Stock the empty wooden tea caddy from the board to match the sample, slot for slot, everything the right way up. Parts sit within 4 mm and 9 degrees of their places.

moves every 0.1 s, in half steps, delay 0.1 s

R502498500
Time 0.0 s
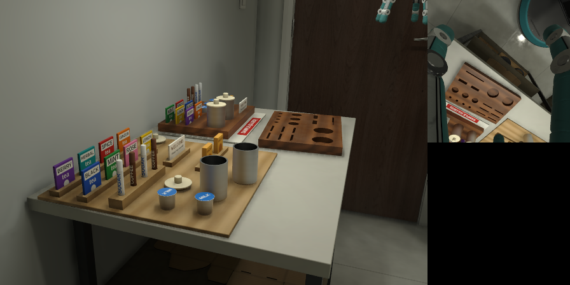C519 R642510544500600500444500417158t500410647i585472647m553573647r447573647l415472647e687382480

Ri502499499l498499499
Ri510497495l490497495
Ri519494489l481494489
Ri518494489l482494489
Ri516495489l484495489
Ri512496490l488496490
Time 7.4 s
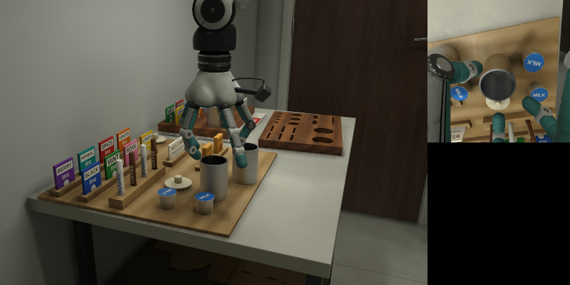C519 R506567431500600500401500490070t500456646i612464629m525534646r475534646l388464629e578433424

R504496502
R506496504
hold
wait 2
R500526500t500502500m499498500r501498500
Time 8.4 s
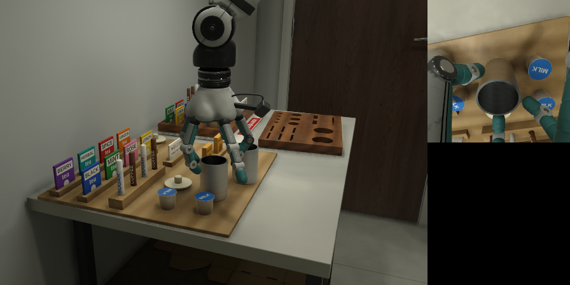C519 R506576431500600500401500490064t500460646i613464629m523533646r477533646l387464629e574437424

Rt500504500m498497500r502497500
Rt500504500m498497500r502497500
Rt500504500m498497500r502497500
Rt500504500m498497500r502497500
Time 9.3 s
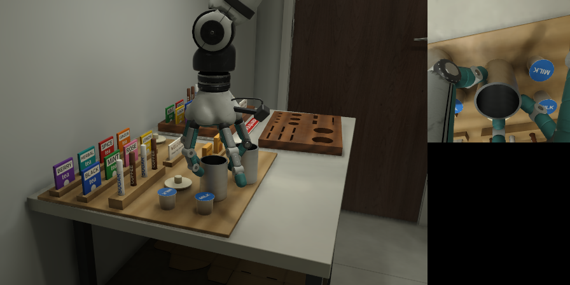C519 R506576431500600500401500490052t500466646i613464629m519527646r480528646l387464629e574437424

Rt500513495i494502505m494491496r506490496l506502505
Ri494502505l506502505
R502494500i494502505l506502505
R504476500i494502505r506491497l506502505
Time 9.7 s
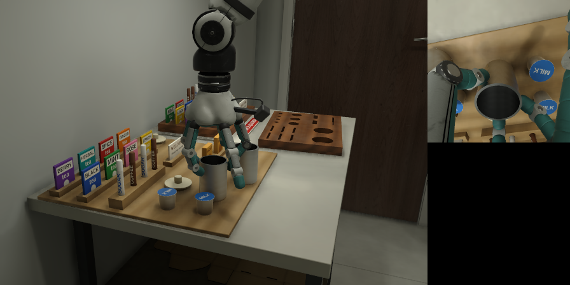C519 R506576431500600500401500490049t500468646i606466635m519527646r481527646l394466635e574437424

R504452502i494502504l506502504
R509424507i495501503l505501503
R515408517500502500500
R535410536500504500500i495501503r507491496l505501503
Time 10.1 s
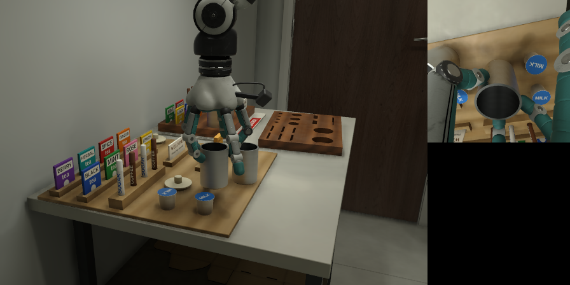C519 R507564432500600500400500490049t500468646i599468640m519526646r481527646l401468640e582429424

R554424554500506500500
R570456573500508500500i495502503l505502503
R578484582500510498500
R583498586500512498500
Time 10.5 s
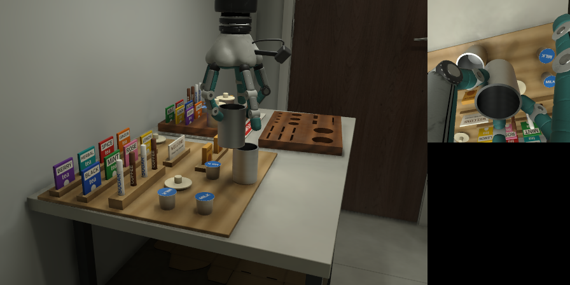C519 R520551445499600500400499495049t500468646i594469643m519526646r481527646l406469643e595420429

R585498586500512500500
R585498588500512500500
R585498588500514500500i498501501l502501501
R583500586502516498500
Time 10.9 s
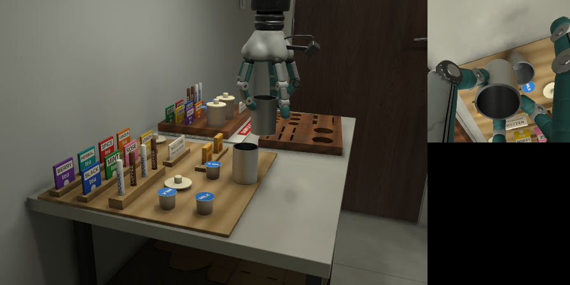C519 R538551464499600499400499505049t500468646i593470644m519526646r481527646l407470644e605416435

R583500586502514498500
R583502586502514500500
R585506586502514500500
R583512586500514498500
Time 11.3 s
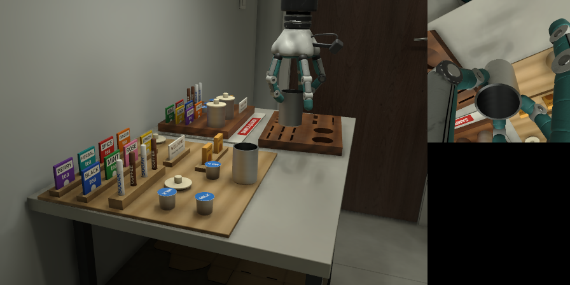C519 R556552483499600500401499516049t500468646i592470644m519526646r481527646l408470644e612415441

R580518584500512498500
R578530582502510500500
R572540575502508500500
R556550558502506498500
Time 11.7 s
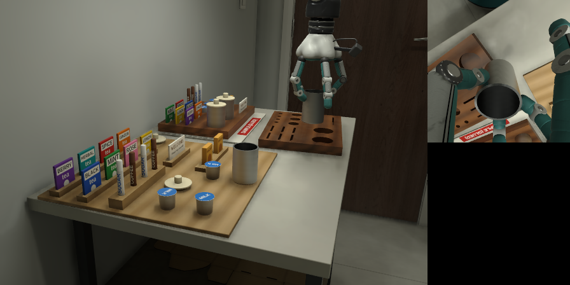C519 R573558501499600499403499525049t500468646i592470644m519526646r481527646l408470644e615418451

R539554541
R520548521
R508534505
R502516500t500511496i499500500m494493497r507491495l501500500
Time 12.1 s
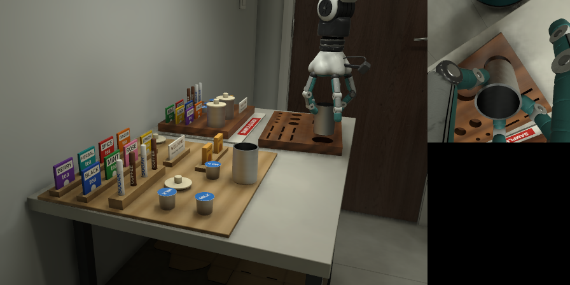C519 R580569509500600500404500526049t500468646i591470644m519526646r481527646l408470644e612423460

hold
hold
Ri498500500l502500500
hold
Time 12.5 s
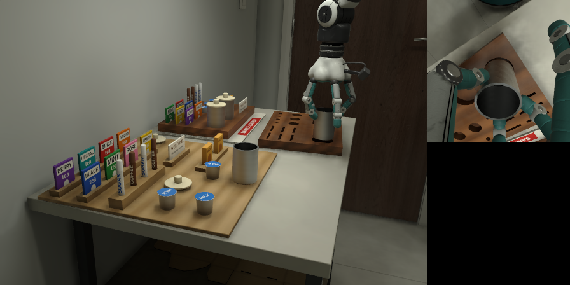C519 R580570509500600500404500526049t500467646i589471645m519526646r482527645l411471645e612423460

hold
R502498498
R500500498
R500498498
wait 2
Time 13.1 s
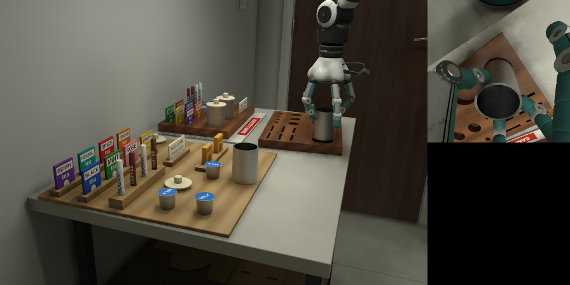C519 R580570508500600500404500526049t500467646i588471645m519526646r482527645l412471645e612423460

hold
R502500500500502500500
R502502500
R502506500
R502508498
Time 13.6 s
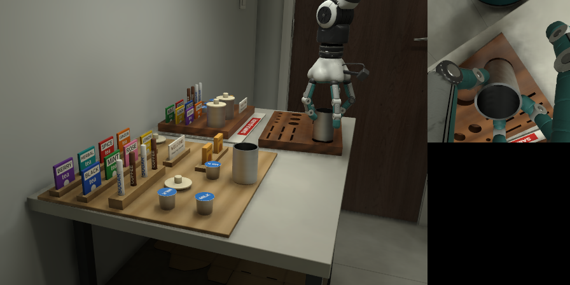C519 R580571508500600500404500527049t500467646i588471645m519526646r482527645l412471645e611424461

R502508498
R502508498
R502510500
R502510500
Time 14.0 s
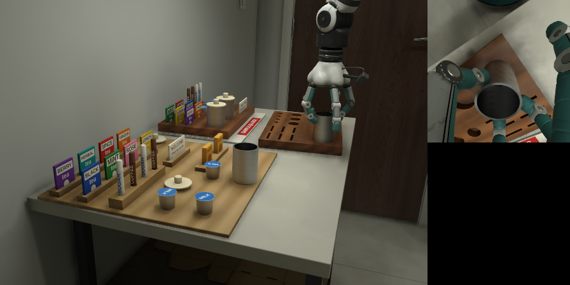C519 R580574508501600500404501527049t500467646i588471645m519526646r482527645l412471645e610425463

R502508500
R502508498
hold
R502500500
